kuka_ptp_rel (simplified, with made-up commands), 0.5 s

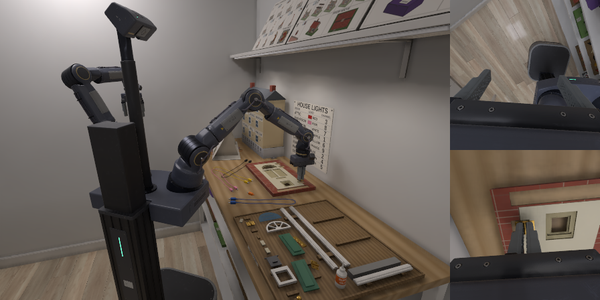R joints 31 44 -37 69 16 57 82, 380 -629 930, 0 1 -100, -57 82 1, 4. L joints -6 -9 -4 99 -21 91 2, 323 310 1231, 0 0 -100, 0 -100 0, 110. Torso joints 588. Base. Camera -807 -672 1471, 89 34 -32, 34 -94 -3

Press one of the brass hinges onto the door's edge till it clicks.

R: PTP_REL {A1 0.54, A2 1.89, A3 0.42, A4 -2.06, A5 0.47, A6 0.21, A7 0.50}
R: GRIP(0.0)
